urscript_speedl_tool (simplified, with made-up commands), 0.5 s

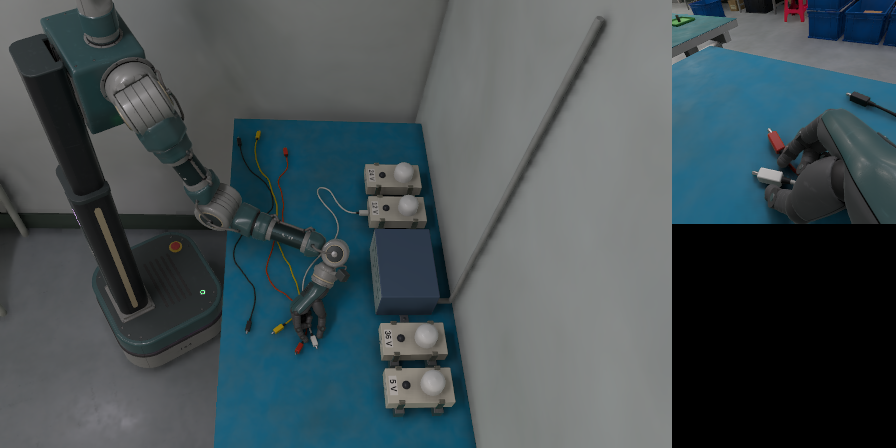R 68 1460 648, 24 73 -64, -94 1 -34, 10, tips 15 29 125, 15 65 126, 6 43 74, -10 40 66, -21 39 60. Base. Camera 2224, 7 82 56, 100 -9 0

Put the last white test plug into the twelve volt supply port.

speedl(in_tool([0.001, 0.000, 0.000, 0.00, 0.00, 0.00]), a=5)
rq_move(255)
set_thumb([0.001, 0.017, 0.000])
set_index([0.004, -0.015, 0.001])
set_middle([0.000, 0.000, 0.000])
set_ring([0.000, 0.000, 0.000])
set_little([0.000, 0.000, 0.000])
set_base([0.000, 0.000, 0.000])
